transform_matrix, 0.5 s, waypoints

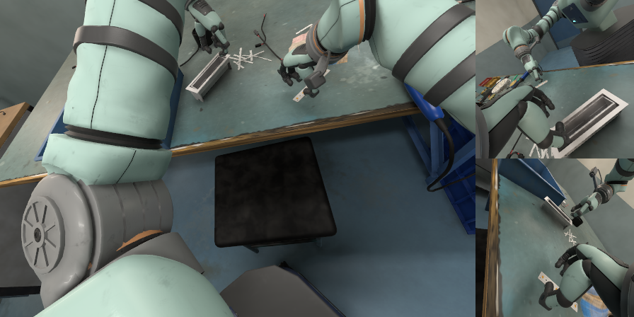R 523 285 24, 0 2 -100, 13 99 2, 19, tips 14 17 90, 14 61 92, 5 37 62. L 494 508 68, -23 0 -97, -13 99 3, 16, tips 14 -20 90, 14 -60 91, 5 -37 62. Camera 259 64 356, 17 54 -83, 67 -68 -31
right matrix: -0.992 0.126 0.001 0.523 0.126 0.992 0.019 0.285 0.002 0.019 -1.000 0.024; gripper: 0.019; thumb: 0.014 0.017 0.090; index: 0.014 0.061 0.092; middle: 0.005 0.037 0.062
left matrix: -0.965 -0.126 -0.230 0.494 -0.129 0.992 -0.004 0.508 0.229 0.026 -0.973 0.068; gripper: 0.016; thumb: 0.014 -0.020 0.090; index: 0.014 -0.060 0.091; middle: 0.005 -0.037 0.062

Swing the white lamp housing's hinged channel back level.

right matrix: -0.992 0.126 0.000 0.526 0.126 0.992 0.019 0.287 0.003 0.019 -1.000 -0.004
left matrix: -0.965 -0.126 -0.230 0.496 -0.129 0.992 -0.005 0.508 0.229 0.025 -0.973 0.055; thumb: 0.014 -0.019 0.090
